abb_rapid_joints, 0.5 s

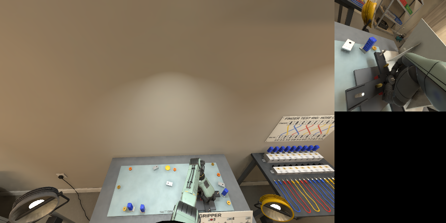R joints 18 21 56 -30 -102 115, 468 -232 84, -10 10 -99, -71 -70 0, 17, tips 23 31 129, 25 80 131, 8 54 89, -13 49 80. Torso joints 833. Base. Camera 117 6 1068, 80 5 -60, 7 -100 0
MoveAbsJ [17.7,21.4,56.3,-29.5,-101.6,115.0], vmax, fine, tool0;
g_MoveTo 16.6;
Set_thumb [23.2,31.2,128.6];
Set_index [24.7,80.0,131.1];
Set_middle [8.1,53.8,89.1];
Set_ring [-13.5,49.3,79.7];
Set_torso [833.3];
Set_base [0.0,0.0,0.0];

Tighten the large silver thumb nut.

MoveAbsJ [17.7,21.4,56.2,-29.5,-101.6,115.0], vmax, fine, tool0;
g_MoveTo 3.5;
Set_thumb [9.2,40.4,127.7];
Set_index [36.6,69.3,129.7];
Set_middle [8.1,53.9,88.8];
Set_ring [-13.4,49.3,79.4];
Set_base [0.1,0.0,0.0];
